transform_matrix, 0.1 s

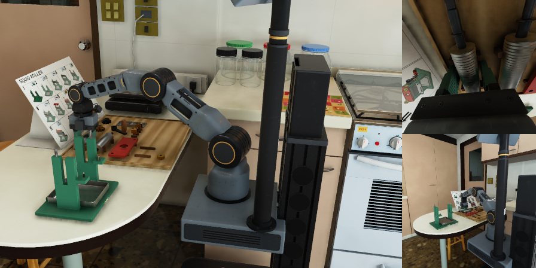R 632 -152 789, -1 0 -100, -100 -2 1, 44. Base. Camera -53 1248 1436, 15 -91 -38, -98 -18 2
matrix: 0.025 -1.000 -0.010 0.632 -1.000 -0.025 0.002 -0.152 -0.003 0.010 -1.000 0.789; gripper: 0.044
base: 0.000 0.000 0.000

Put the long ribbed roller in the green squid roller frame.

matrix: 0.016 -1.000 -0.003 0.632 -1.000 -0.016 -0.003 -0.152 0.003 0.003 -1.000 0.790; gripper: 0.004
